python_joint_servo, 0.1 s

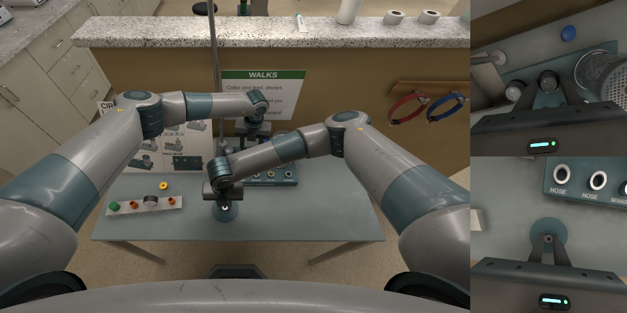R joints 67 10 -109 108 -120 77 -74, 401 39 21, 0 0 -100, 0 -100 0, 21. L joints 72 3 -98 69 -104 76 -120, 629 -65 66, 0 0 -100, -15 -99 0, 57. Torso joints 836. Base. Head 0 55. Camera 129 -1 750, 57 0 -82, 0 -100 0
right.servo_j([1.161, 0.170, -1.900, 1.887, -2.092, 1.349, -1.292])
right.gripper.move(0.021)
left.servo_j([1.263, 0.047, -1.706, 1.197, -1.810, 1.323, -2.088])
left.gripper.move(0.057)
torso.move(0.836)
base.move(0.000, 0.000, 0.000)
head.move(0.002, 0.959)

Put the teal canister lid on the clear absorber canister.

right.servo_j([1.161, 0.170, -1.900, 1.886, -2.092, 1.348, -1.293])
right.gripper.move(0.019)
left.servo_j([1.264, 0.048, -1.707, 1.197, -1.808, 1.323, -2.107])
left.gripper.move(0.052)
